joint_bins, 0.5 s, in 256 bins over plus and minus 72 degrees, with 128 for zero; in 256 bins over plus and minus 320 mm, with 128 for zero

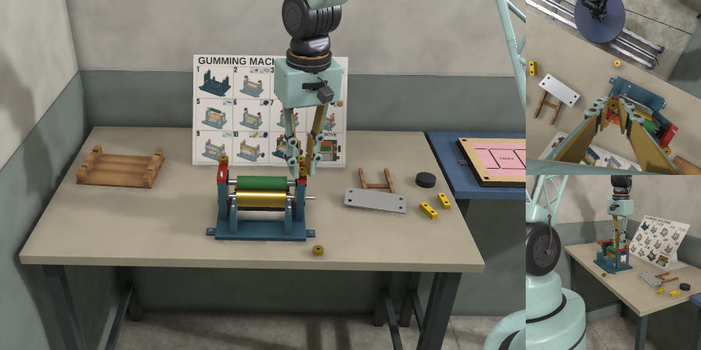R joints 55 27 119 0 34 -163, 396 -521 982, 0 0 -100, 95 31 0, 23. Torso joints 98. Base. Camera 468 509 1627, 1 -84 -55, -100 -2 1

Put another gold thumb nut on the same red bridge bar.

128 128 128 128 128 128 22 128 128 128 128
